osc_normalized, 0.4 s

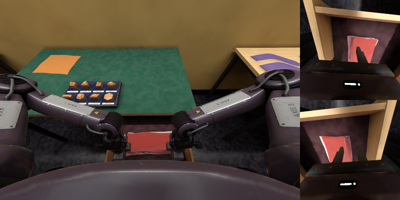R 237 -122 767, 0 0 -100, -100 -1 0, 40. L 232 136 766, 0 0 -100, 100 1 0, 40. Base. Head 0 54. Camera 127 0 1388, 58 0 -82, 0 -100 0

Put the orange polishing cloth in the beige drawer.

[0.278, -0.005, 0.249, -0.001, -0.010, 0.001, 0.01, 0.279, -0.007, 0.255, 0.000, 0.000, 0.000, 0.00, 0.000, 0.000, 0.000, 0.000, 0.000]
